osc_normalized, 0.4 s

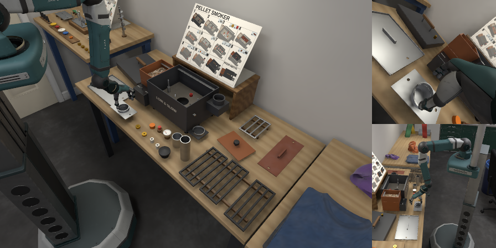R 390 221 822, 0 0 -100, 85 52 0, 80, tips 15 0 124, 21 94 126, 4 95 125. Base. Camera 299 -832 1658, 28 65 -70, 92 -39 1

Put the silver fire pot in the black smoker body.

[0.004, 0.004, -0.025, 0.000, 0.000, 0.000, -0.66, 0.000, 0.000, 0.000, 0.000, 0.000, 0.000, 0.000, 0.000, 0.000, 0.000, 0.000, 0.000]
